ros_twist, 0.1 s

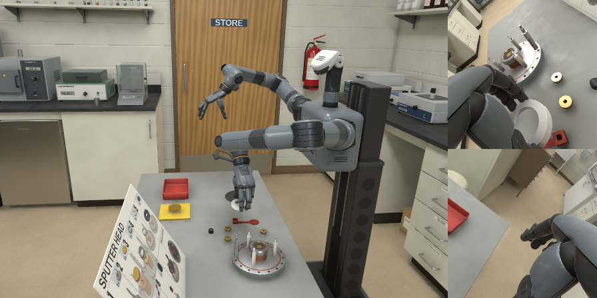R 521 -272 290, 0 -1 -100, 100 0 0, 96, tips 17 -13 122, 29 106 123, 6 107 125, -18 107 121. L 453 244 92, 0 0 -100, 16 -99 0, 59, tips 17 -6 123, 27 -83 125, 6 -82 125, -13 -42 57. Base. Camera 636 1342 681, -10 -94 -33, -99 10 2

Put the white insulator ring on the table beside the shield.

right_twist: {linear: {x: 0.000, y: 0.000, z: 0.000}, angular: {x: 0.00, y: 0.00, z: 0.00}}
right_gripper: {position: 0.096}
right_thumb: {thumb_x: 0.000, thumb_y: 0.000, thumb_z: 0.000}
right_index: {index_x: 0.000, index_y: 0.000, index_z: 0.000}
right_middle: {middle_x: 0.000, middle_y: 0.000, middle_z: 0.000}
right_ring: {ring_x: 0.000, ring_y: 0.000, ring_z: 0.000}
left_twist: {linear: {x: 0.029, y: -0.226, z: -0.102}, angular: {x: 0.00, y: 0.00, z: 0.00}}
left_gripper: {position: 0.044}
left_thumb: {thumb_x: 0.000, thumb_y: 0.000, thumb_z: 0.000}
left_index: {index_x: 0.000, index_y: 0.000, index_z: 0.000}
left_middle: {middle_x: 0.000, middle_y: 0.000, middle_z: 0.000}
left_ring: {ring_x: 0.000, ring_y: 0.000, ring_z: 0.000}
cmd_vel: {linear: {x: 0.000, y: 0.000}, angular: {z: 0.00}}
